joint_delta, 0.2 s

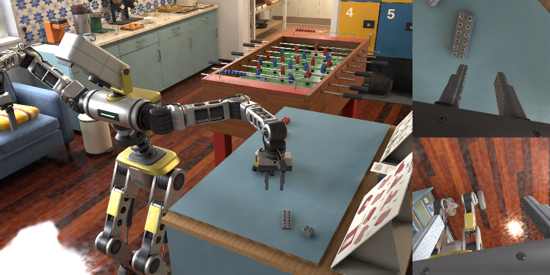R joints -20 133 40 102 -48 92 -144, 376 -273 1142, 0 0 -100, 0 -100 0, 110. L joints 86 137 -82 87 -87 95 -22, 21 670 963, 0 0 -100, 45 -89 0, 38. Torso joints 375. Base. Camera 1089 1158 1743, -73 -52 -45, -56 83 -5

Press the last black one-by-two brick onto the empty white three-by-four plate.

R500500500500500500501500 L501500500500500500499500 B500500525
